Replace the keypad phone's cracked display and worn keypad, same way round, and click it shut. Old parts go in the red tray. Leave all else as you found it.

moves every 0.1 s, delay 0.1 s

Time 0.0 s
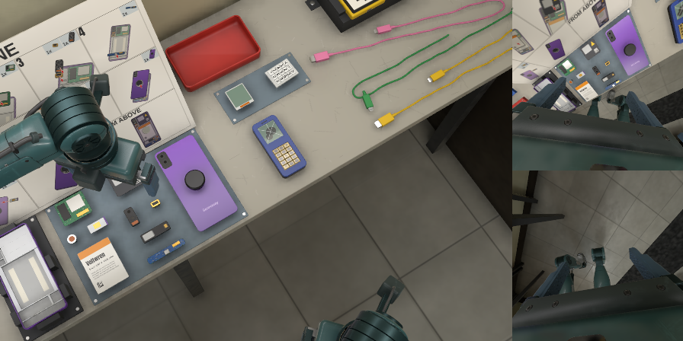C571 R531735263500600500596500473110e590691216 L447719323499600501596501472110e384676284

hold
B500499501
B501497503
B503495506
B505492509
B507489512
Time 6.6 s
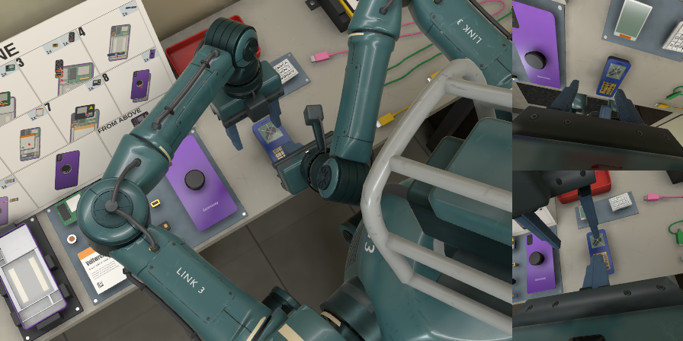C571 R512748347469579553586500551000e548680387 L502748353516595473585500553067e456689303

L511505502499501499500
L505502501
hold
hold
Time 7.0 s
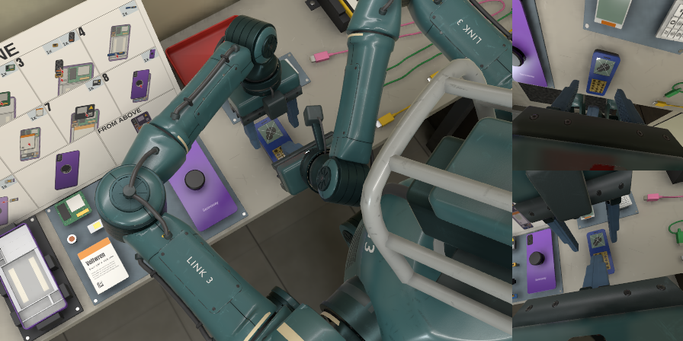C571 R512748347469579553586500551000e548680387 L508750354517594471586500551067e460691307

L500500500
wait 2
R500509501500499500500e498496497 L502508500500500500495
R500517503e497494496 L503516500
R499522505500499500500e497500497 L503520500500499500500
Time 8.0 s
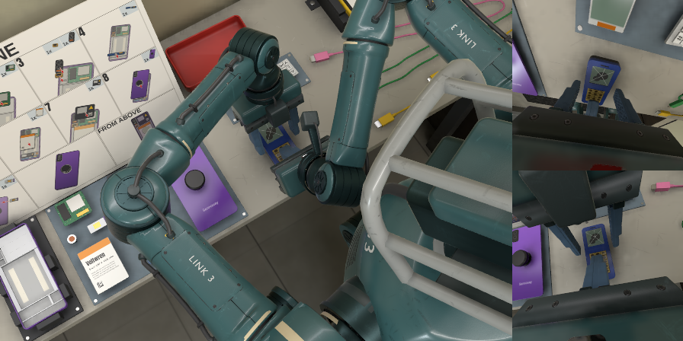C571 R512758349468579553585500552000e547681386 L509759354518594471585500552062e460696307

R500511500
R500512500 L500501500
hold
L500499500
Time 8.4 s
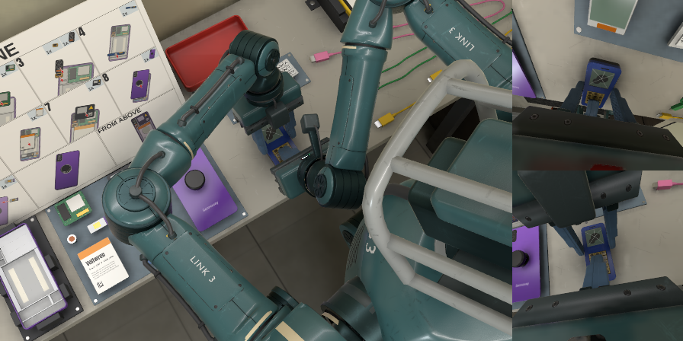C571 R512760349467577554586500552000e546682385 L509760354518594471585500552049e460697307

L500498500
L500496500
L500494500
L500494500
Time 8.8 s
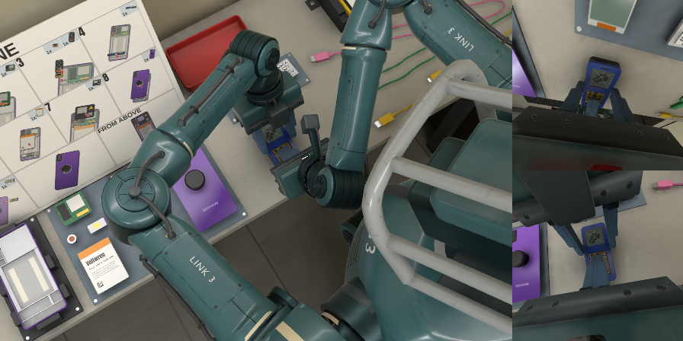C571 R512759349467577554586500552000e546682385 L509759354518594471585500552049e460696307

L499495501
hold
hold
hold
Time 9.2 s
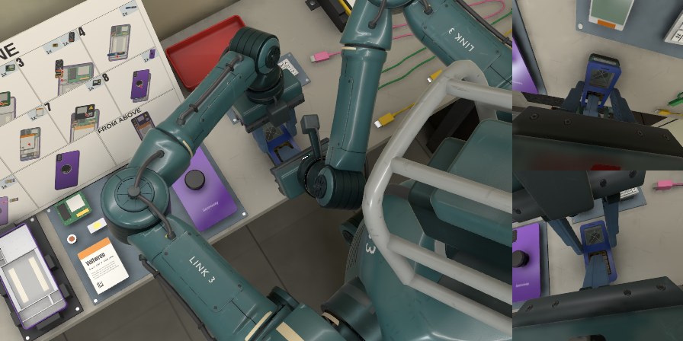C571 R512759349467577554586500552000e546682385 L509757354518594471585500552049e460695307

hold
hold
L499501501
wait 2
L499500501
hold
R501510500
R503501497
R505490494 L498499500
R506480490 L494493496
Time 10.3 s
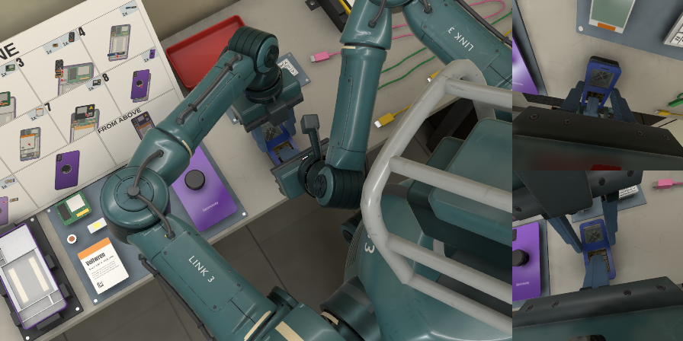C571 R512759348468578553585500552000e546682385 L509758355518594471585500552049e460696307

R507475489499500500540 L487487490
R504481494497500498540 L475484481
R499489501493500496540 L464485472e474488467
R494498508489500493532 L457488467e472490460
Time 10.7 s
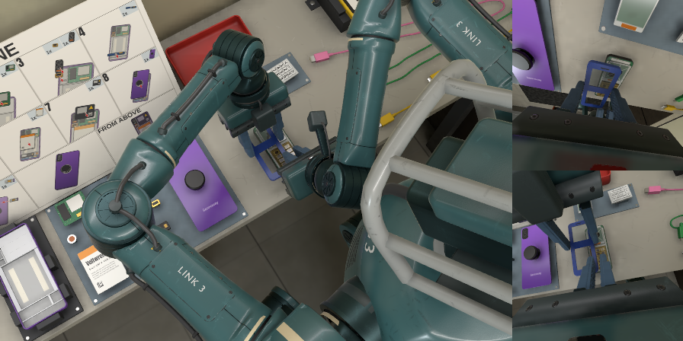C571 R514750345469581550585500552015e547677385 L501752349518594472585500552049e456693302

R492504513486500491500 L455492466e475494459
R491507516484500490500 L454496465e477496455
R491507516483500490500 L454499465e481497456
R491507515483500490500 L455500465e485499458
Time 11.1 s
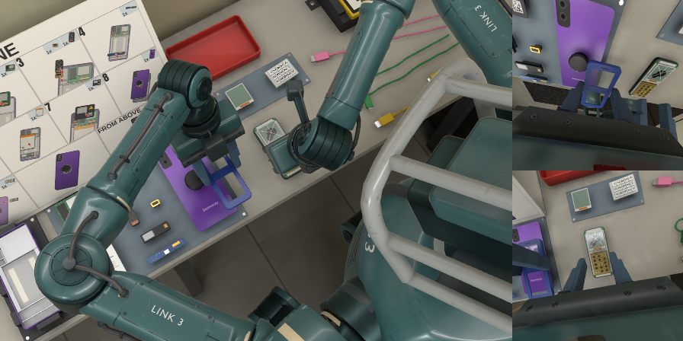C571 R511752351481593532585500552042e558678394 L483749335518594472585499552049e444690284

R491506515483500490500 L457500468e488499459
R492506515484500490500 L466501474
R492505514485499491500 L476501482
R494507510489499494500 L488501490
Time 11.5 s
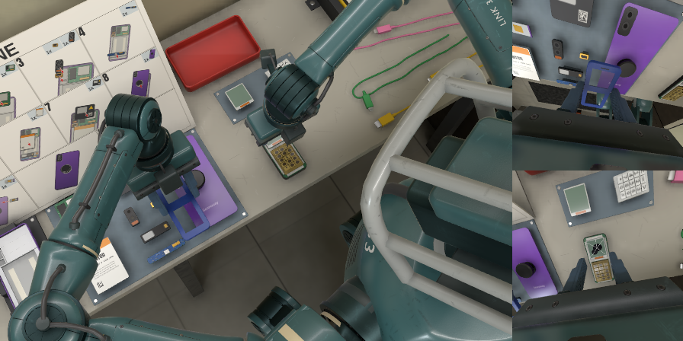C571 R507754357495599509585499552042e566684400 L467749323518594471585499552049e439689267

R496507506493500497500
R499505503497500498500
hold
R500501500
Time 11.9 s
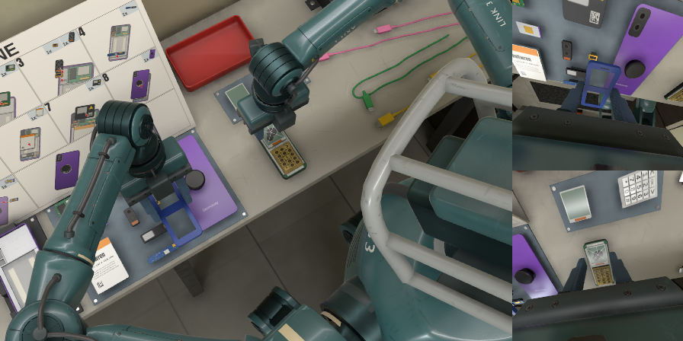C571 R506756359500600500585500553042e568688401 L465749321518594471585500552049e439690264

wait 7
L501500500
hold
hold
hold
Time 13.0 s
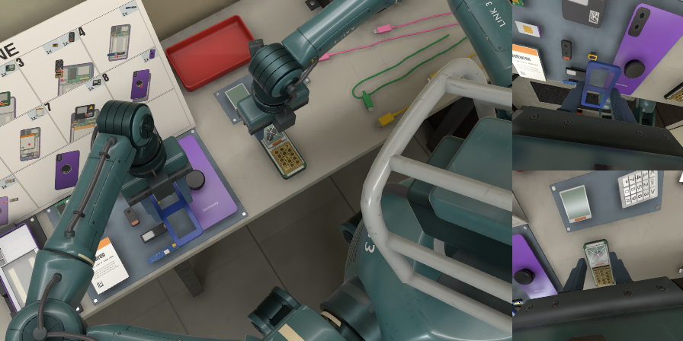C571 R506756359500600500585500553042e567688401 L465749321518594471585500552049e439690264

R500509500
R501516500
R501516500
R500510500
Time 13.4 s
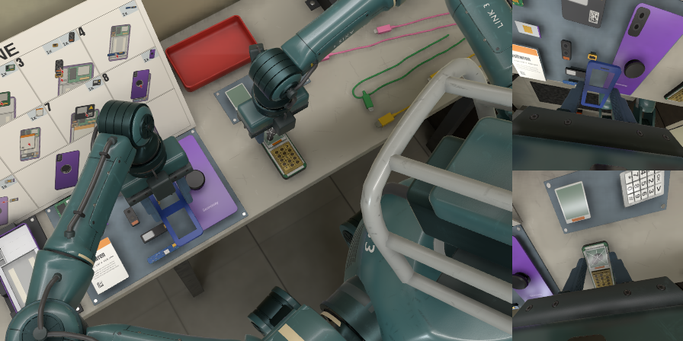C571 R506761359500600500585500553042e567689401 L465749321518594471585500552049e439690264

R500506500
R500503500
R500503500500500500489
hold
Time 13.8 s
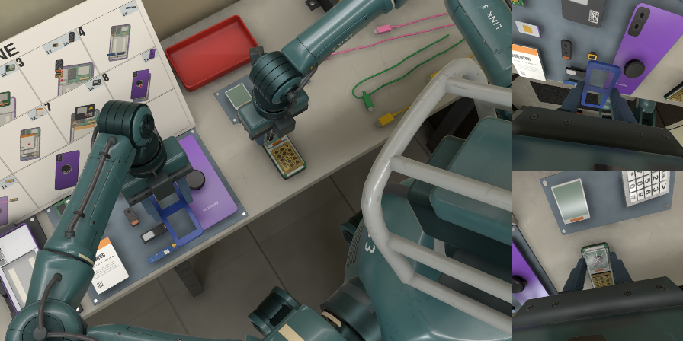C571 R506762359500600500585500553042e567691401 L465749321518594471585500552049e439690264

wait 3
R500503500500500500492
hold
hold
R501495500
R501485500
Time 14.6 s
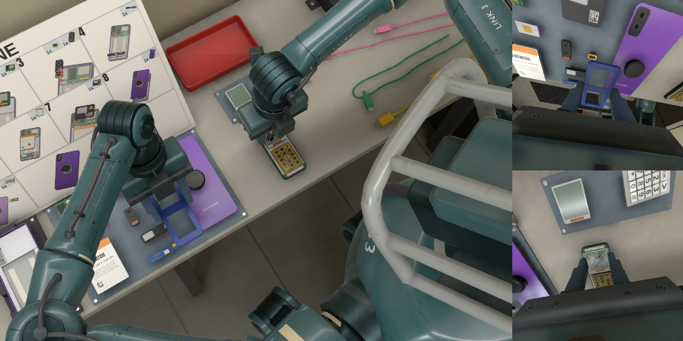C571 R506762359500600500585500553037e567691401 L465749321518594471585500552049e439690264

R500468500
R500456500
R500447500
R500445500
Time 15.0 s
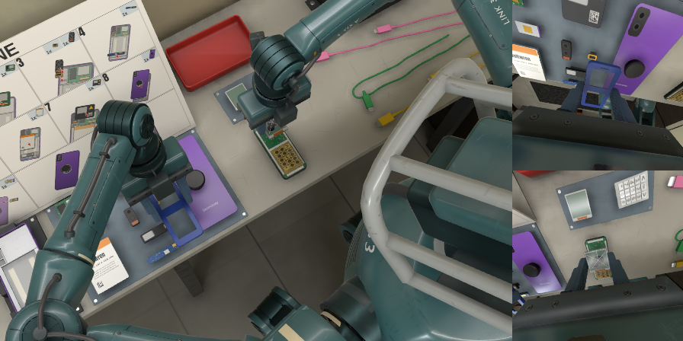C571 R506748359500600500585500552037e568685401 L465749321518594471585500552049e439690264

R498445502
R496449505500504500500
R494466506500518500500e500480494
R493484507499532500500e500485495
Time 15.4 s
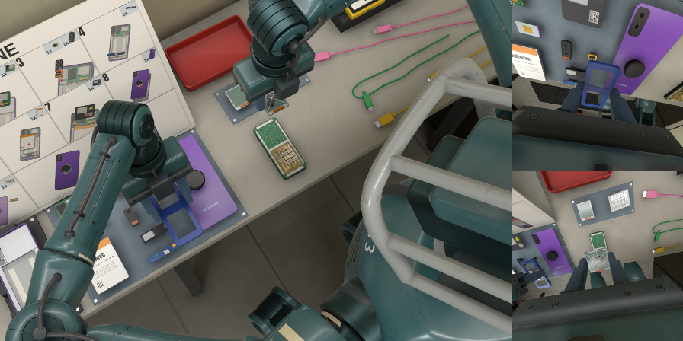C571 R505726361499600500588500548037e570675400 L465749321518594471585500552049e439690264

R492495508499540500500
R492498509500541500500
R491500510500541500500
R490500510500541500500
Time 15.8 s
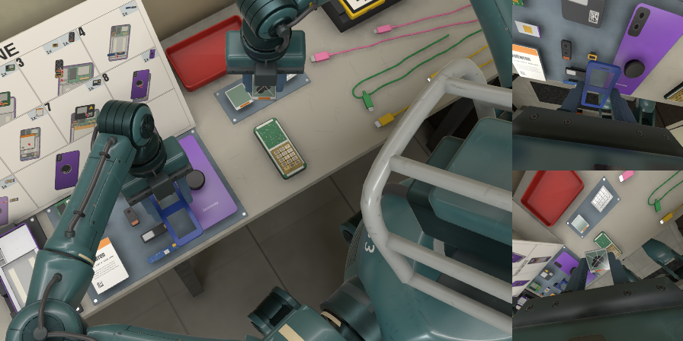C571 R501723364500600500600500494037e570670398 L465749321518594471585500552049e439690264

R490500511500541500500
R490500511500541501500
R490500511500542501500e496492495
R489500511500541500500
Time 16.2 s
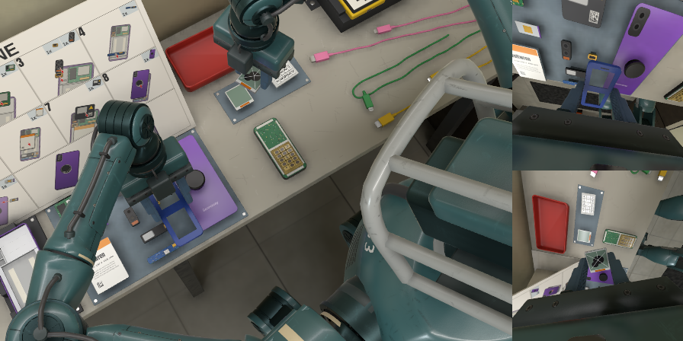C571 R497724369500600500579500438037e568669397 L465749321518594471585500552049e439690264

R489500510500541500500
R490501511500541500500
R490500511500541500500
R490500511500541500500
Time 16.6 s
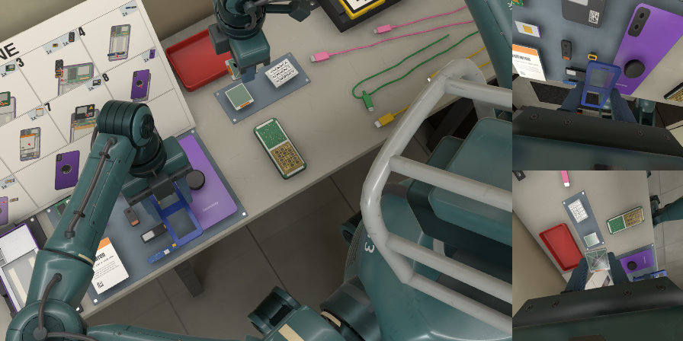C571 R493724373500600500531500405037e566666394 L465749321518594471585500552049e439690264

R490500511500542500500
R490499511501542501500
R490500510501541500500
R490500510500541500500e492494493
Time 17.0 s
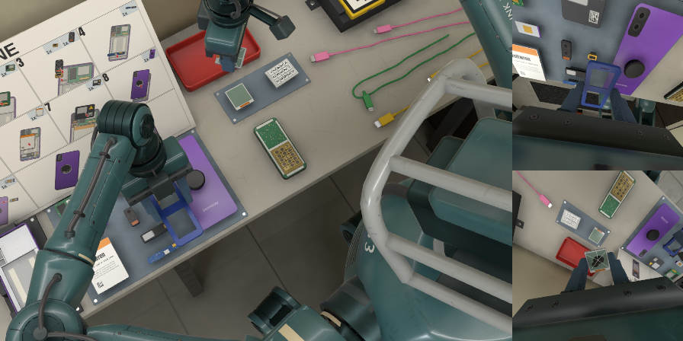C571 R488723378500600500471500404037e563665392 L465749321518594471585500552049e439690264

R490500511500542500500e492495493
R490500511500541501500e492496493
R489500511500541501500
R489500511500541500500
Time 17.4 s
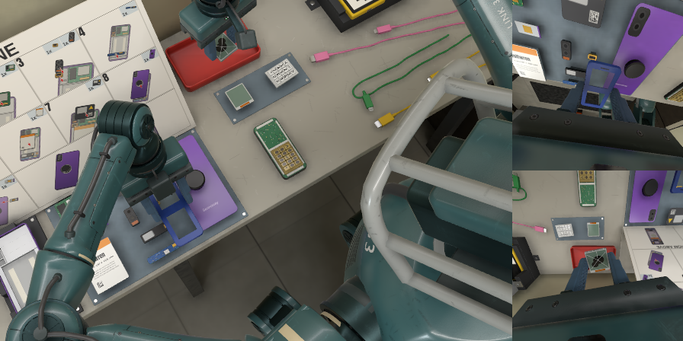C571 R484724382500600500422500437037e560663390 L465749321518594471585500552049e439690264

R490500511500541500500
R490501510500541500500
R490500511500541500500
R490500511500541500500
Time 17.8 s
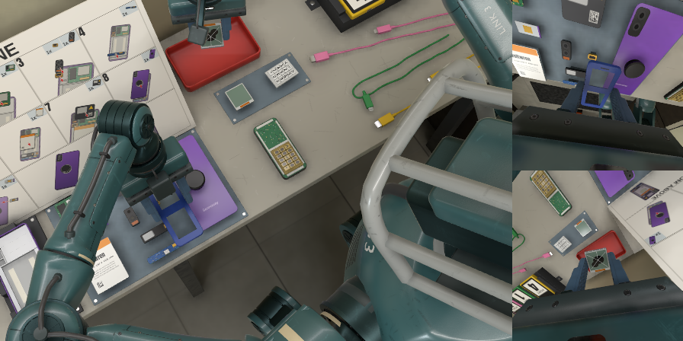C571 R480724387500600500400500492037e556663387 L465749321518594471585500552049e439690264

R490500511500542500500
R490500510500541500500
R491501510500541500500
R491503510500541500500
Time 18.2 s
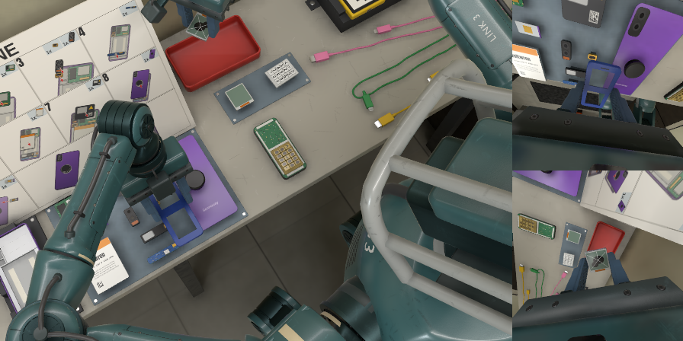C571 R475724391500600500413500550037e551664383 L465749321518594471585500552049e439690264

R491509509500538500500
R492517508500531500500
R495534506500519500500
R497548503
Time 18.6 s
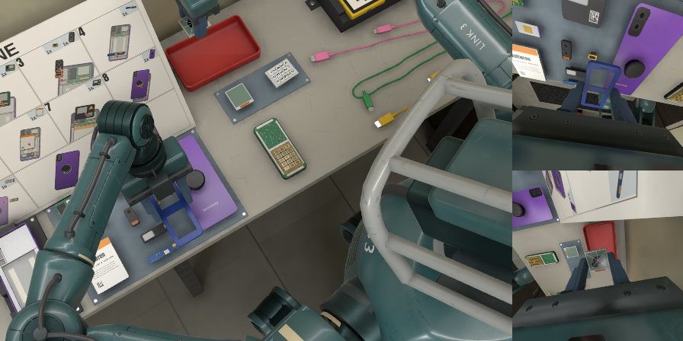C571 R472729395500600500448500585037e547668381 L465749321518594471585500552049e439690264

R499555501
R500552501
R500540500e496516501
R500526500
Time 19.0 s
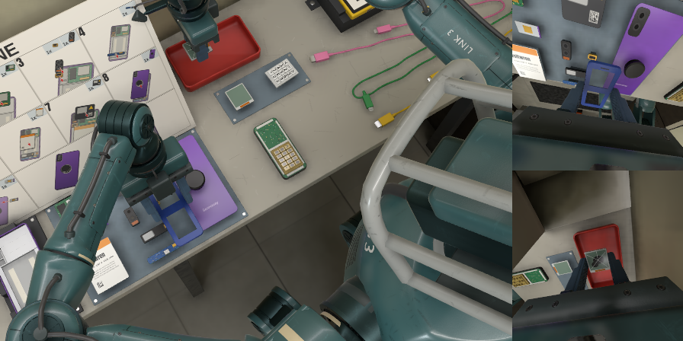C571 R472751395500600500450500586037e545678383 L465749321518594471585500552049e439690264

R500513500
R500507500
hold
R500500500
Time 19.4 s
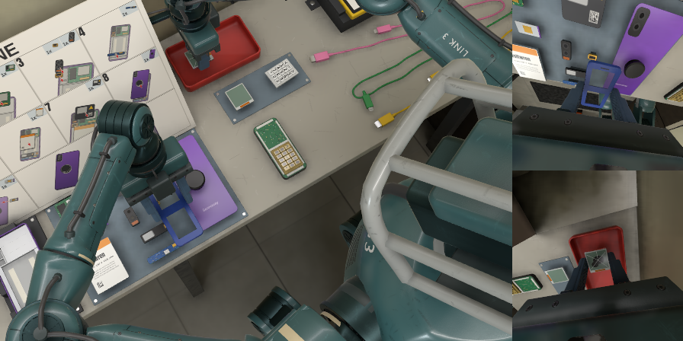C571 R472756395500600500450500586037e544681383 L465749321518594471585500552049e439690264

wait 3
R500509502500501500500
R500517504
R500519503
R500514501500500500510
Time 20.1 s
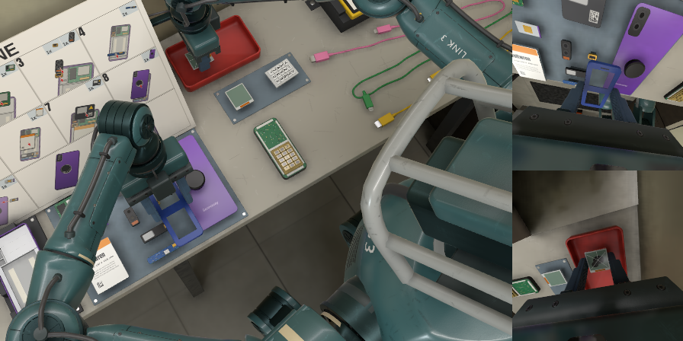C571 R472759396500600500450500587037e543683383 L465749321518594471585500552049e439690264

R500507500500500500507
R500503500
hold
hold
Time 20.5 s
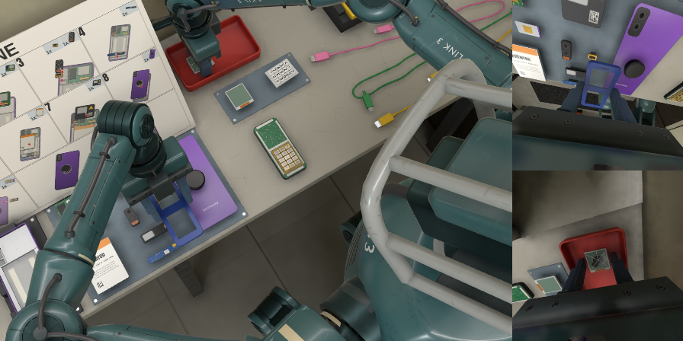C571 R472763396500600500450500587044e543686382 L465749321518594471585500552049e439690264

hold
R500487500
R500473500
R500458500
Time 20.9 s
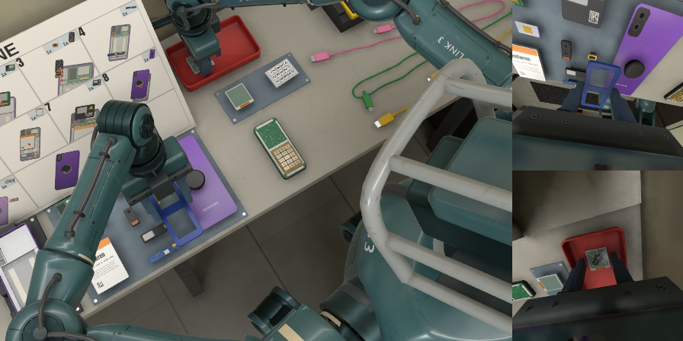C571 R472760396500600500450500587044e543685383 L465749321518594471585500552049e439690264

R500450500
R500444500
R501445499500498500503
R503452496500493500500
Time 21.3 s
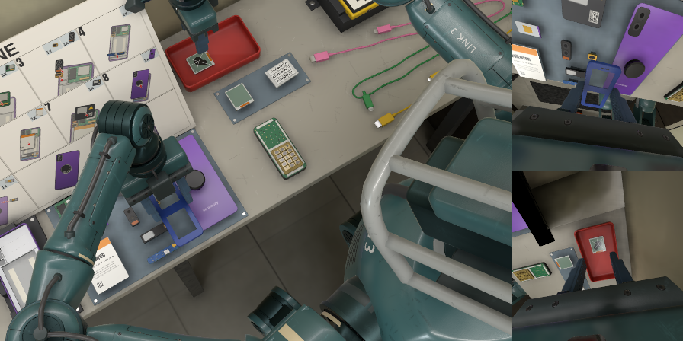C571 R472739396500600500450500587044e545675382 L465749321518594471585500552049e439690264

R506462493500485500500
R511480489500474500500
R515493485500465500500
R517500483500460500500
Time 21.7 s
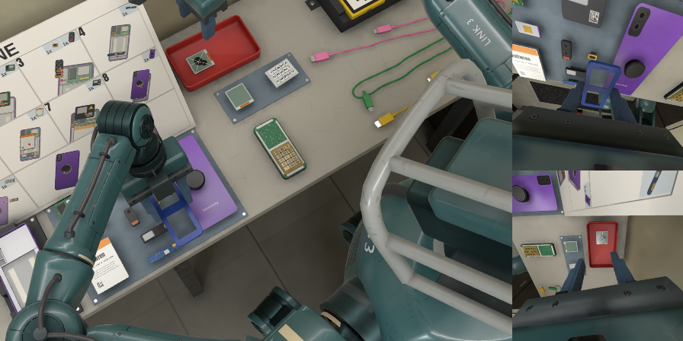C571 R475726393500600500428500569047e549666382 L465749321518594471585500552049e439690264

R516501483500459500500
R517500482500459500500
R517500482500460500500
R517501483500460500500e514494507
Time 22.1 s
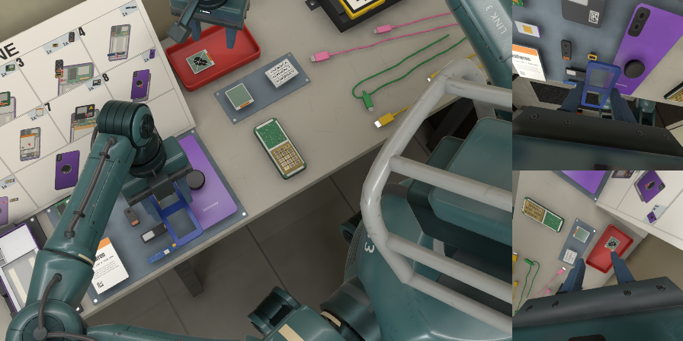C571 R482726385500600500402499518047e557663387 L465749321518594471585500552049e439690264

R516501483500459499500
R516503484500459499500
R514509485500462500500
R509527490500477500500
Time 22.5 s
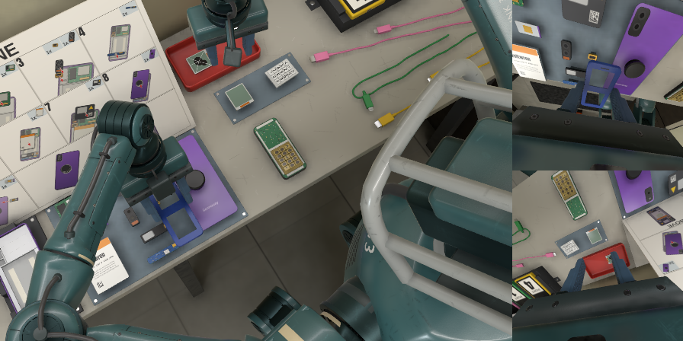C571 R489727378500600500408500460047e563661390 L465749321518594471585500552049e439690264

R504545495500492500500
R502553499
R501551500
R500539500500500500500
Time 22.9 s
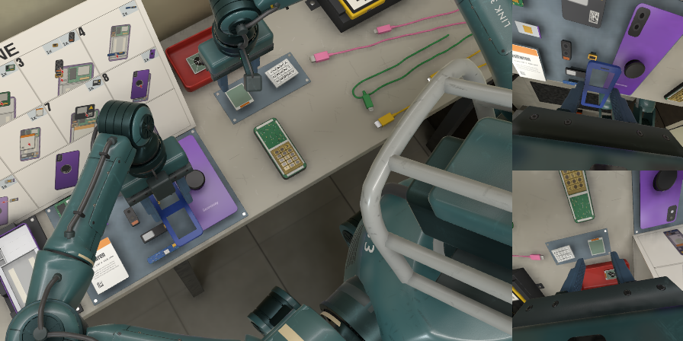C571 R491745376500600500415500448047e562668393 L465749321518594471585500552049e439690264

R499527500
R499514500
R500506500
hold
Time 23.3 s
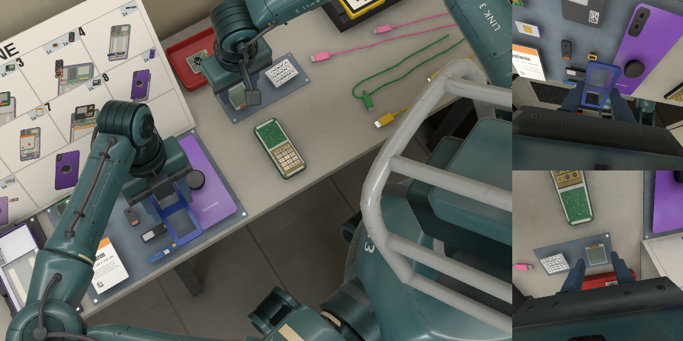C571 R491755376500600500415500447047e560674394 L465749321518594471585500552049e439690264

hold
R500500500
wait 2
R501508501
R502515502
R501516502
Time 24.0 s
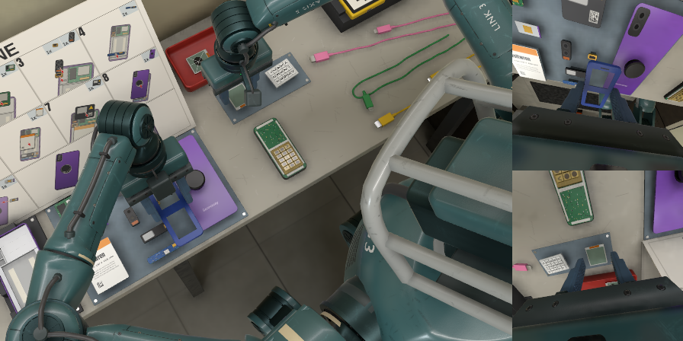C571 R491756377500600500415500447047e560675394 L465749321518594471585500552049e439690264

R500510501
R500505500
R500503500
hold
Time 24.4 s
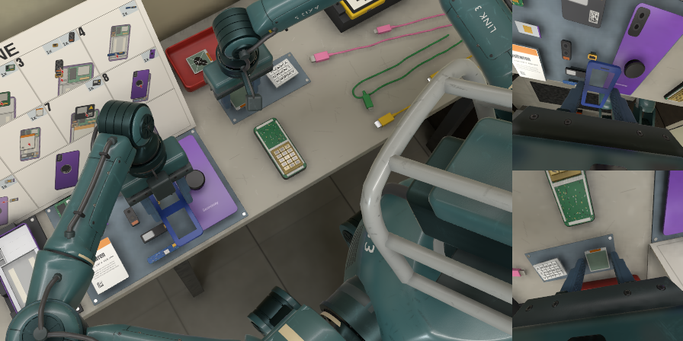C571 R491761377500600500415500448047e559678395 L465749321518594471585500552049e439690264

hold
R500499500500501500484
hold
R500500500
